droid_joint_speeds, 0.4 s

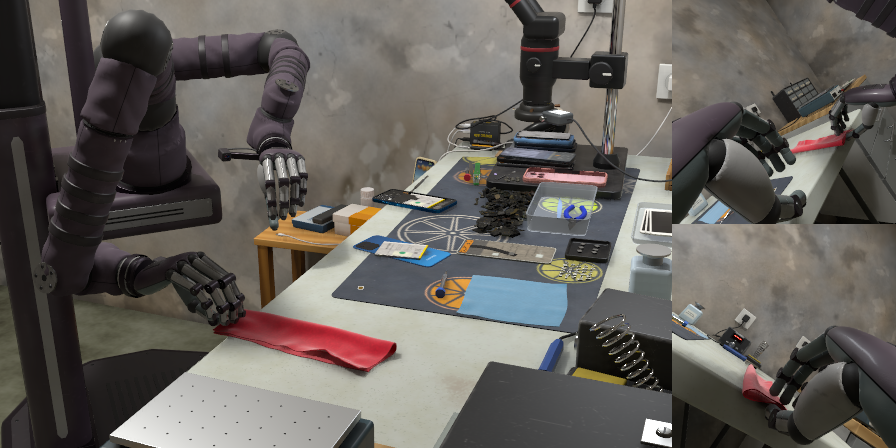R joints 97 41 -23 121 123 111 -167, 90 -649 10, 54 -62 -58, 38 -44 82, 8, tips 15 30 140, 21 54 140, 4 52 140, -12 53 136, -27 55 121. L joints -8 90 64 105 24 -12 -107, 224 -434 75, -17 -65 -74, 9 74 -67, 30, tips 15 -20 140, 21 -65 141, 4 -65 141, -13 -65 136, -27 -68 121. Torso joints 429. Camera -153 -1778 564, 32 88 -34, 94 -35 -3

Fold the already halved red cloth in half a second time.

[0.01, 0.00, 0.00, 0.00, -0.01, 0.01, 0.00, 0.99, 0.000, 0.009, -0.003, 0.000, -0.007, -0.001, 0.000, -0.003, -0.001, 0.000, -0.008, 0.000, -0.001, -0.007, 0.000, 0.00, 0.00, 0.00, 0.00, 0.00, 0.00, 0.00, 0.74, 0.000, 0.000, 0.000, 0.000, 0.000, 0.000, 0.000, 0.000, 0.000, 0.000, 0.000, 0.000, 0.000, 0.000, 0.000, 0.000]
